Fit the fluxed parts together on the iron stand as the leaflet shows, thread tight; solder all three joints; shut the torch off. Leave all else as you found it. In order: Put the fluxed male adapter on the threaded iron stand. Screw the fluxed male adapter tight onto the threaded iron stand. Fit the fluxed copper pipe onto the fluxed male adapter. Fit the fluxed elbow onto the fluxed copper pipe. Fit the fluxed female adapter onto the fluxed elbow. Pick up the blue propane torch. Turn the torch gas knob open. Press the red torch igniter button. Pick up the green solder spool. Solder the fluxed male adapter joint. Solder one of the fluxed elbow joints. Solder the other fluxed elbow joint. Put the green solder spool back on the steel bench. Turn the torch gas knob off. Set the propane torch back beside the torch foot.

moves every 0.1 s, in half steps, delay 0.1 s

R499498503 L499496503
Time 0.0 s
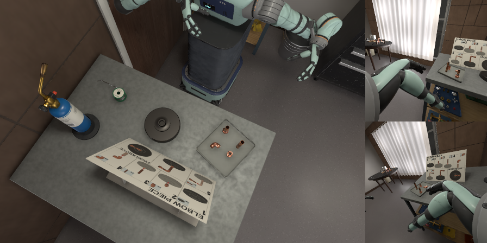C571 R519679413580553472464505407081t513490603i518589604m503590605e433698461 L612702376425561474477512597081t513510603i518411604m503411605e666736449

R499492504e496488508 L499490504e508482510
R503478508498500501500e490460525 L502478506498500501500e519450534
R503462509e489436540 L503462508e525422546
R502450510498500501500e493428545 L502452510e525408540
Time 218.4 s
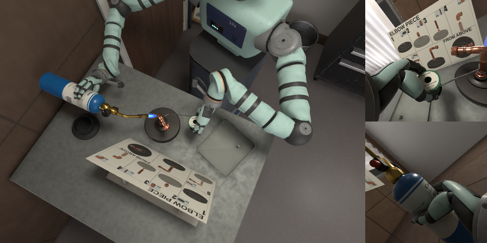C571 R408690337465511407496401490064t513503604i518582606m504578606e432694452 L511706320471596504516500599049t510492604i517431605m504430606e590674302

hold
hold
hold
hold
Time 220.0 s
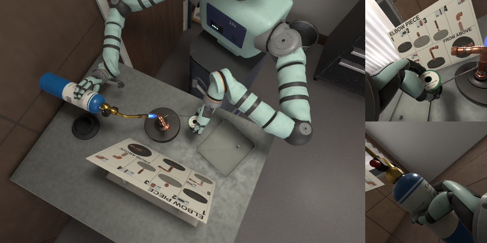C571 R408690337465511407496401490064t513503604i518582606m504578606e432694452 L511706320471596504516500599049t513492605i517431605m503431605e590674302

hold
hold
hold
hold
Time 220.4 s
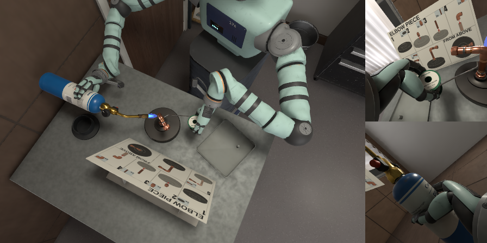C571 R408690337465511407496401490064t513503604i518582606m504578606e432694452 L511706320471596504516500599049t513492605i517431605m503431605e590674302

hold
hold
hold
hold
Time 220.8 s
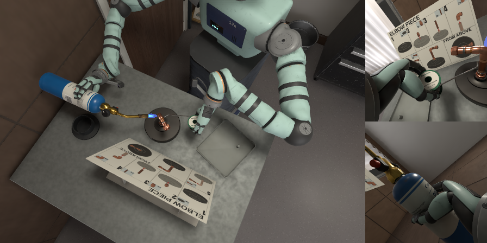C571 R408690337465511407496401490064t513503604i518582606m504578606e432694452 L511706320471596504516500599049t513492605i517431605m503431605e590674302

hold
hold
hold
hold
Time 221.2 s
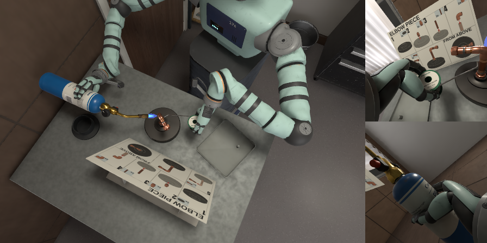C571 R408690337465511407496401490064t513503604i518582606m504578606e432694452 L511706320471596504516500599049t513492605i517431605m503431605e590674302

L499492504
L496490508
L496490508
L498490505
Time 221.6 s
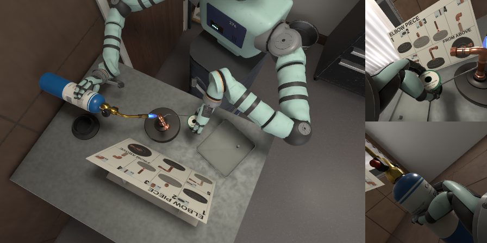C571 R408690337465511407496401490064t513503604i518582606m504578606e432694452 L510706320471596504516500599049t513492605i517431605m503431605e589673302

L497492503
L499494503
L499496503
L499496503500500500500
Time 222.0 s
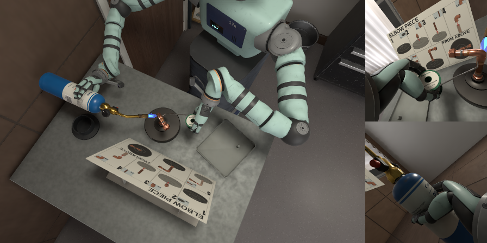C571 R408690337465511407496401490064t513503604i518582606m504578606e432694452 L508705320471596504516500599049t513492605i517431605m503431605e587673302

hold
L501494504
hold
hold
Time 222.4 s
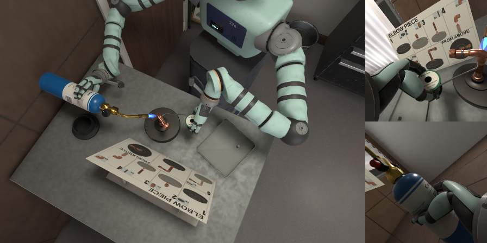C571 R408690337465511407496401490064t513503604i518582606m504578606e432694452 L508705321471596505516500599049t512492605i517431605m503431605e587673302

hold
hold
hold
hold
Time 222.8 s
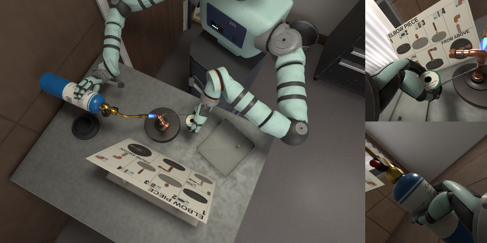C571 R408690337465511407496401490064t513503604i518582606m504578606e432694452 L508705321471596505516500599049t512492604i517431605m503431605e587673302

hold
hold
hold
hold
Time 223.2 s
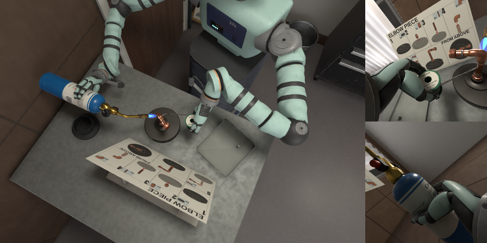C571 R408690337465511407496401490064t513503604i518582606m504578606e432694452 L508705321471596505516500599049t512492604i517431605m503431605e587673302

hold
hold
hold
hold
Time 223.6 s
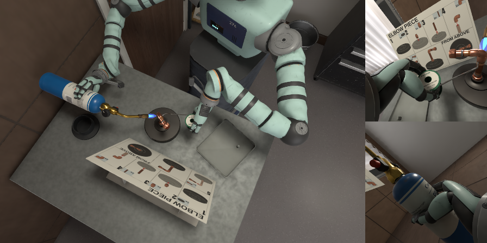C571 R408690337465511407496401490064t513503604i518582606m504578606e432694452 L508705321471596505516500599049t512492604i517431605m503431605e587673302

hold
hold
hold
hold
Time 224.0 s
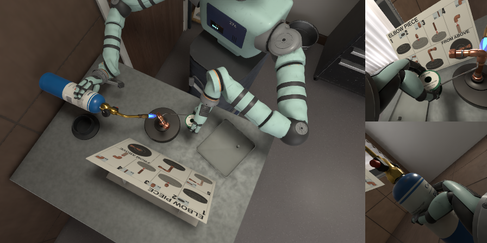C571 R408690337465511407496401490064t513503604i518582606m504578606e432694452 L508705321471596505516500599049t512492604i517431605m503431605e587673302

hold
hold
hold
hold
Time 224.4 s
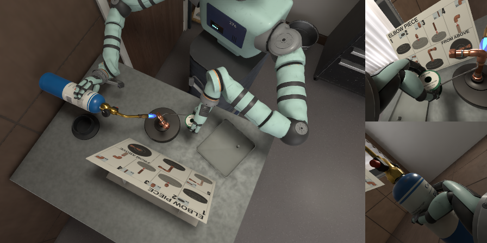C571 R408690337465511407496401490064t513503604i518582606m504578606e432694452 L508705321471596505516500599049t512492604i517431605m503431605e587673302

hold
Rt503545489m500484498 Lt505465491
hold
hold
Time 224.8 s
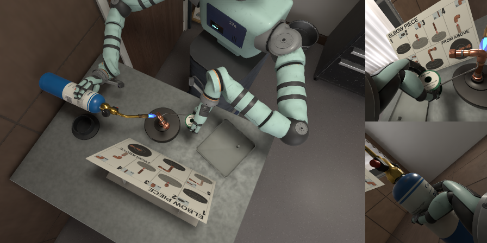C571 R408690337465511407496401490064t513503604i518582606m504578606e432694452 L508705321471596505516500599049t512492604i517431605m503431605e587673302

hold
hold
hold
hold
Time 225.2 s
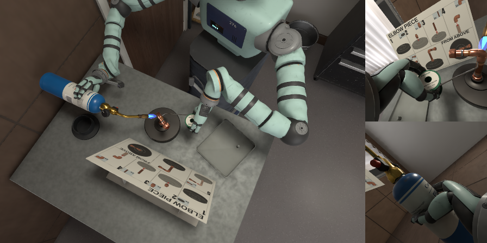C571 R408690337465511407496401490064t514503604i517582606m503578606e432694452 L508705321471596505516500599049t513492605i517431605m503431605e587673302

hold
hold
hold
Rt501545489
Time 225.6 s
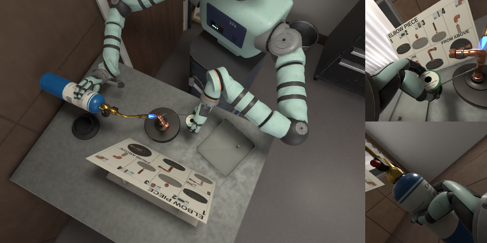C571 R408690337465511407496401490064t514503604i517582606m503578606e432694452 L508705321471596505516500599049t513492605i517431605m503431605e587673302

hold
hold
hold
hold
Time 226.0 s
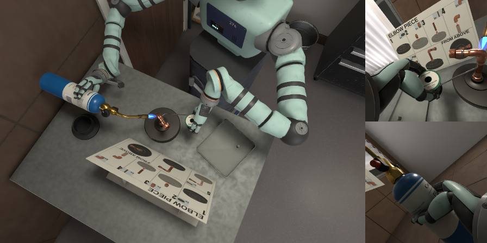C571 R408690337465511407496401490064t513503604i517582606m503578606e432694452 L508705321471596505516500599049t513492605i517431605m503431605e587673302

hold
hold
hold
hold
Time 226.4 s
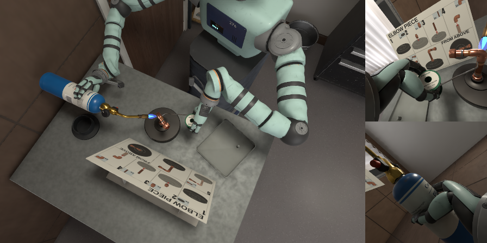C571 R408690337465511407496401490064t513503604i517582606m503578606e432694452 L508705321471596505516500599049t513492605i517431605m503431605e587673302

hold
hold
hold
hold
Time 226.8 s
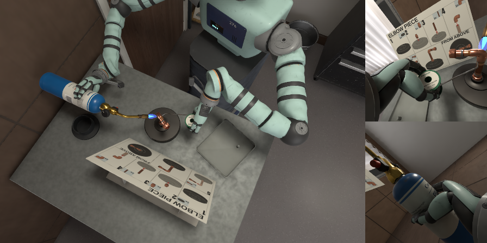C571 R408690337465511407496401490064t513503604i517582606m503578606e432694452 L508705321471596505516500599049t513492605i517431605m503431605e587673302

hold
hold
hold
hold
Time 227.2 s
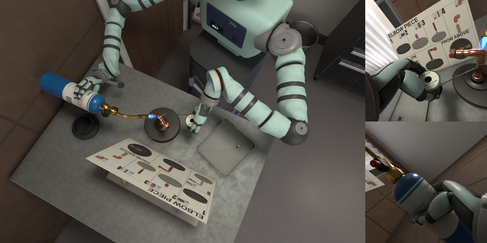C571 R408690337465511407496401490064t513503604i517582606m503578606e432694452 L508705321471596505516500599049t513492605i517431605m503431605e587673302

hold
hold
hold
hold
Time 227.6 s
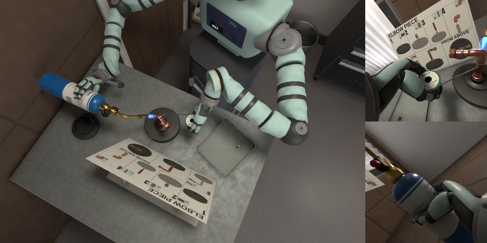C571 R408690337465511407496401490064t513503604i517582606m503578606e432694452 L508705321471596505516500599049t513492605i517431605m503431605e587673302

hold
hold
hold
hold
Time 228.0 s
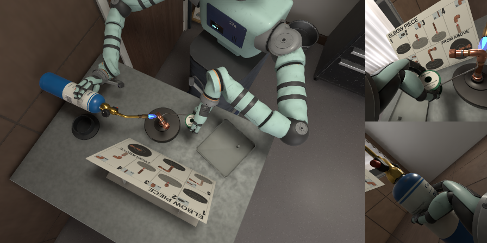C571 R408690337465511407496401490064t513503604i517582606m503578606e432694452 L508705321471596505516500599049t513492605i517431605m503431605e587673302

hold
hold
hold
hold
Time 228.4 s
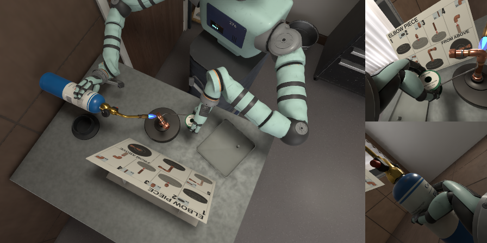C571 R408690337465511407496401490064t513503604i517582606m503578606e432694452 L508705321471596505516500599049t513492605i517431605m503431605e587673302

hold
hold
hold
hold
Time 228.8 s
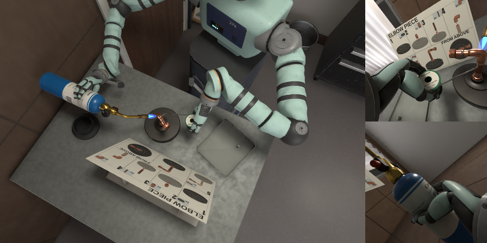C571 R408690337465511407496401490064t513503604i517582606m503578606e432694452 L508705321471596505516500599049t513492605i517431605m503431605e587673302

hold
hold
hold
hold
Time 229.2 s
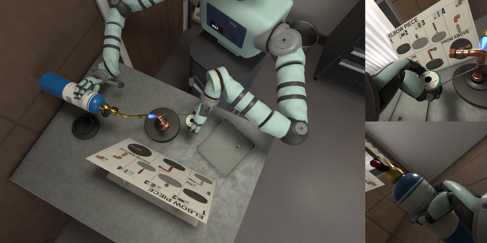C571 R408690337465511407496401490064t513503604i517582606m503578606e432694452 L508705321471596505516500599049t513492605i517431605m503431605e587673302

hold
hold
hold
hold
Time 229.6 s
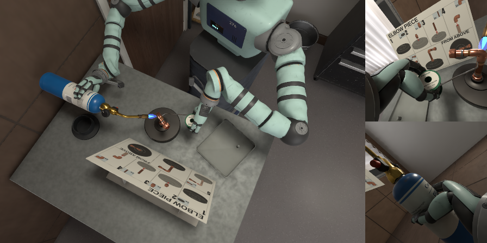C571 R408690337465511407496401490064t513503604i517582606m503578606e432694452 L508705321471596505516500599049t513492605i517431605m503431605e587673302

hold
Rt500545489m501484498
hold
hold
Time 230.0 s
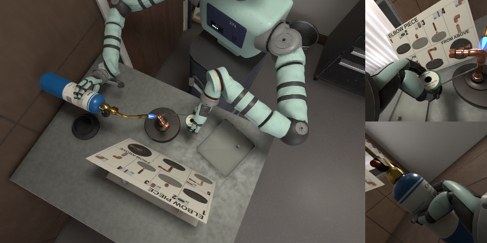C571 R408690337465511407496401490064t513503604i517582606m503578606e432694452 L508705321471596505516500599049t513492605i517431605m503431605e587673302

hold
hold
Rt503545490
hold
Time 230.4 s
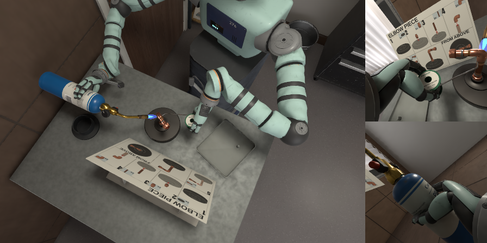C571 R408690337465511407496401490064t512503604i518582606m504578606e432694452 L508705321471596505516500599049t513492605i517431605m503431605e587673302

hold
hold
hold
hold
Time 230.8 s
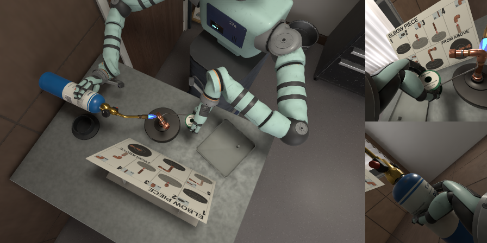C571 R408690337465511407496401490064t512503604i518582606m504578606e432694452 L508705321471596505516500599049t513492605i517431605m503431605e587673302

hold
hold
hold
hold
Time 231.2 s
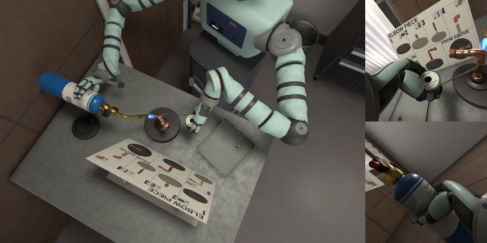C571 R408690337465511407496401490064t512503604i518582606m504578606e432694452 L508705321471596505516500599049t513492605i517431605m503431605e587673302

hold
Rt504545489
hold
hold
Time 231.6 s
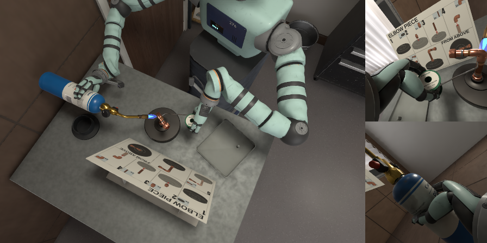C571 R408690337465511407496401490064t512503604i518582606m504578606e432694452 L508705321471596505516500599049t513492605i517431605m503431605e587673302

hold
hold
hold
hold
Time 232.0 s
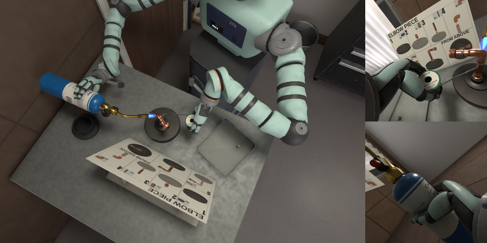C571 R408690337465511407496401490064t513503604i518582606m504578606e432694452 L508705321471596505516500599049t513492605i517431605m503431605e587673302

hold
hold
hold
hold
